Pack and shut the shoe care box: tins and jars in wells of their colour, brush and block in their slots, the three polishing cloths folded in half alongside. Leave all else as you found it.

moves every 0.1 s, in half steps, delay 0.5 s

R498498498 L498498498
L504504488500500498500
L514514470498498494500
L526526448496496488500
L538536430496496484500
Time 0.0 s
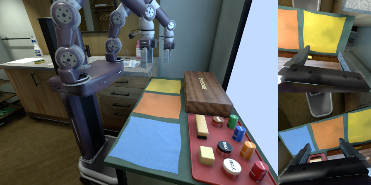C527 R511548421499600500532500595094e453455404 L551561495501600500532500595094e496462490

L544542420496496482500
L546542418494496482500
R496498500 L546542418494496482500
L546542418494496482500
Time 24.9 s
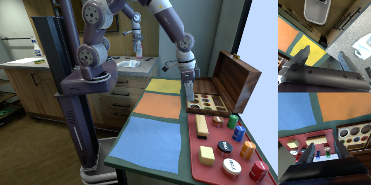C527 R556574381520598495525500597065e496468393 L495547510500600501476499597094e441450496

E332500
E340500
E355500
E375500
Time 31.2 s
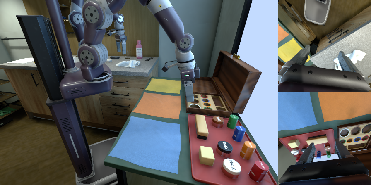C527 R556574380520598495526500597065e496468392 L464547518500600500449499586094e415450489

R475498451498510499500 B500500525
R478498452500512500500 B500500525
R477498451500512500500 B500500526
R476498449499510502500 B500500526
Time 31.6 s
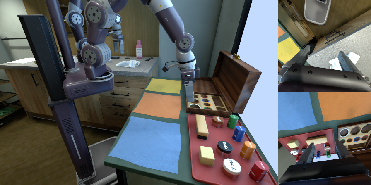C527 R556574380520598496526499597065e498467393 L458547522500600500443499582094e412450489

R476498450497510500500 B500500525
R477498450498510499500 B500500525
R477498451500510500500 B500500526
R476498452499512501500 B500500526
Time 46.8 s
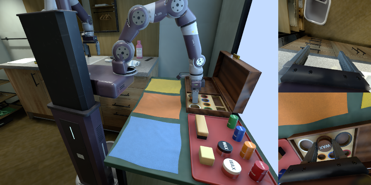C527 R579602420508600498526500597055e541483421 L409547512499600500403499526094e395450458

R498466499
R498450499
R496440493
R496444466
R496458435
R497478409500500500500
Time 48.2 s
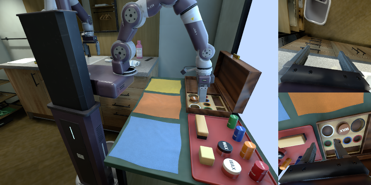C527 R578588396509600499526499597058e533474407 L409547512499600500403499526094e395450458

R493500390
R493502390
R494506393
R495522412
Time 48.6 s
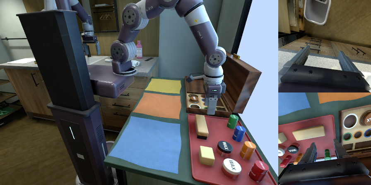C527 R577588372508600499526499597058e532478393 L409547512500600500403499526094e395450458

R497538440
R497550470
R499550490
R500538500
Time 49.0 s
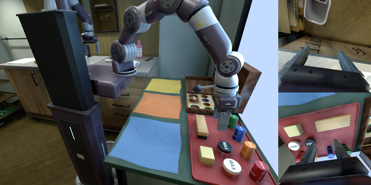C527 R576589349508600499526498597058e531484381 L409547512500600500403500526094e395450458

R499528502498500499500
R499514502
R498504501
hold
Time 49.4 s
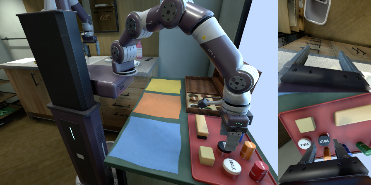C527 R576596335508600499526498597058e532493372 L409547512500600500403499526094e395450458

hold
R499496502500500500495
hold
R500498500500500500495
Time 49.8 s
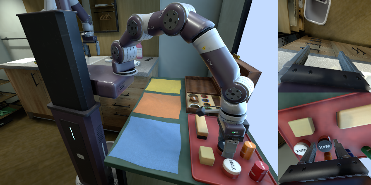C527 R576603335509600498526499597058e534498371 L409547512499600500403499526094e395450458

R500498500
R499498502500500500495
hold
R499498502500500500495
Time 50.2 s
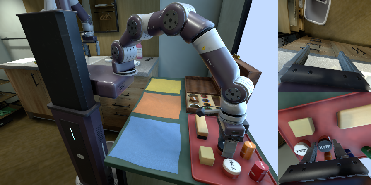C527 R576603335509600498526499597053e534498371 L409547512499600500403499526094e395450458

hold
hold
hold
R498484501
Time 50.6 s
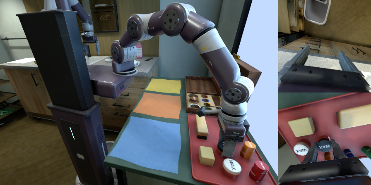C527 R576603335509600498526499597045e534498371 L409547512499600500403499526094e395450458

R498470501
R499454504
R498448513
R502452541
R504466572
R506482594
R505492603500498500500
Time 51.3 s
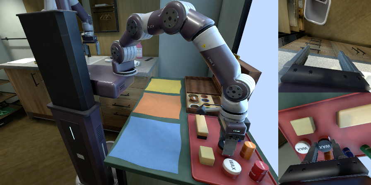C527 R576600335509600498526499597045e533496371 L409547512499600500403499526094e395450458

R506498608
R506500608
R506500608502500499500
R506498607
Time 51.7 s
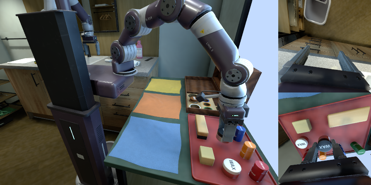C527 R576591343509600498526500597045e532487377 L409547512499600500403499526094e395450458

R505498609
R505498609
R507500610
R506500608
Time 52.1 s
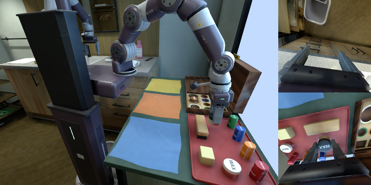C527 R578590365509600497525501597045e533481390 L409547512499600500403499526094e395450458

R506498607
R506498607
R505500609
R505500609
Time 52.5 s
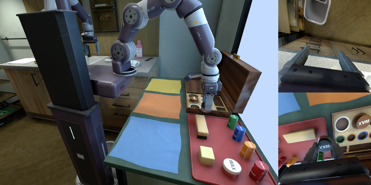C527 R579590387509600497526501597045e534477402 L409547512499600500403499526094e395450458

R503502605
R503506597
R502520566
R501534531
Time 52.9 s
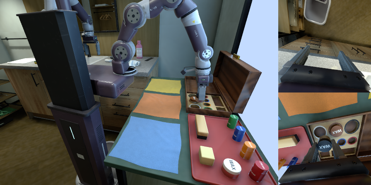C527 R581590409509600497526501597045e535476415 L409547512499600500403499526094e395450458

R501532510
R499522502
hold
hold
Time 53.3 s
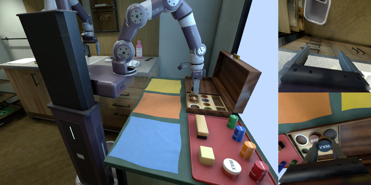C527 R582591431509600497526501597045e536477427 L409547513499600500403499526094e395450458

hold
R498498499
hold
hold
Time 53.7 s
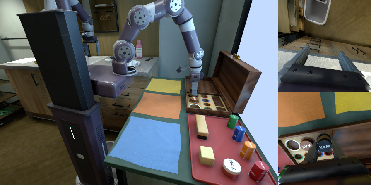C527 R582598435509600497526500597045e539482430 L409547512499600500403499526094e395450458

R498498499
hold
R498498499
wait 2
R500498500
R502500499
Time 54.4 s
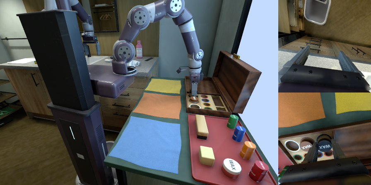C527 R582598435509600497525500597045e540482430 L409547513499600500403499526094e395450458

R500502500
R499502498
R498502499
R498504499
R498504501
R498504501
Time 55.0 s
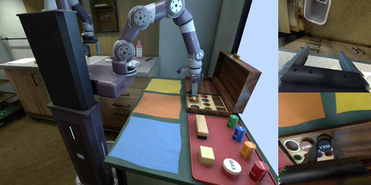C527 R583599435509600497525500597045e540483430 L409547513499600500403499526094e395450458

hold
hold
hold
R498498499500500500510
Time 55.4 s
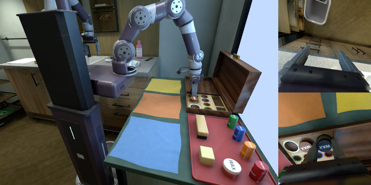C527 R583600435509600497525500597045e541484430 L409547512499600500403499526094e395450458

R498498499500500500507
hold
hold
hold
R498498501
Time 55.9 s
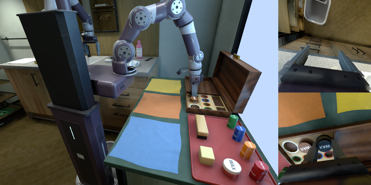C527 R583601435509600497525500597045e541484430 L409547513499600500403499526094e395450458

hold
hold
R498484501
R498468501
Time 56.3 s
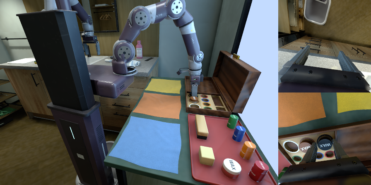C527 R583601435509600497525500597052e541484430 L409547512499600500403499526094e395450458

R498448499
R497440490
R494448458
R491466426
R489484403
R488494395500500500503
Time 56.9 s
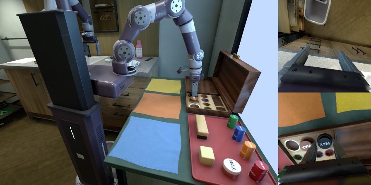C527 R583598435509600497525500597052e540482430 L409547513499600500403499526094e395450458

R487500391
R487502391
R487502389
R487500389
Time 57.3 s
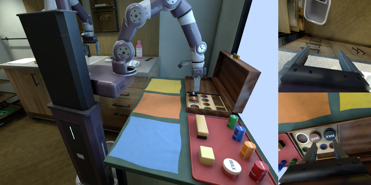C527 R582588427509600498525500597052e535475424 L409547513499600500403499526094e395450458

R487500389
R487500391496502501500
R487500389
R485500390498500501503
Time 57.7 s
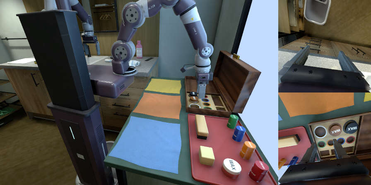C527 R580587404509600499525499597055e533474411 L409547512499600500403499526094e395450458

R485500392
R487500389
R487502389
R487500391
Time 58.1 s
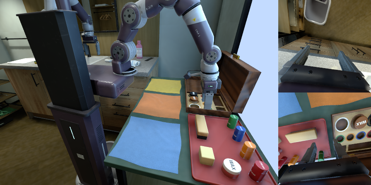C527 R577588381509600499525499597055e532476399 L409547512500600500403499526094e395450458

R487500389
R487500389
R487502391
R488506400
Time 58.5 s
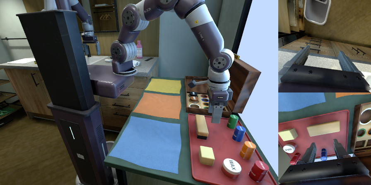C527 R575588358509600499525499597058e530480386 L409547512500600500403499526094e395450458

R491524419
R495540445
R497548474
R498548492
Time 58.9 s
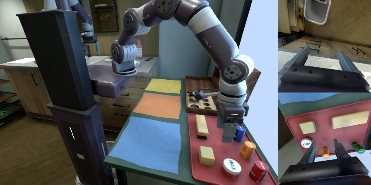C527 R572588335509600499525499597058e529487373 L409547512500600500403500526094e395450458

R498540501
R499528502
R499512502498502501500
hold
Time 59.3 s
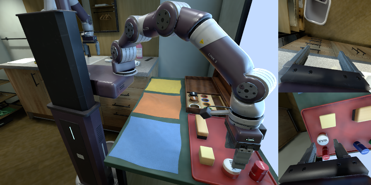C527 R571593318509600499525498597058e528499364 L409547512500600500403500526094e395450458

hold
hold
hold
hold
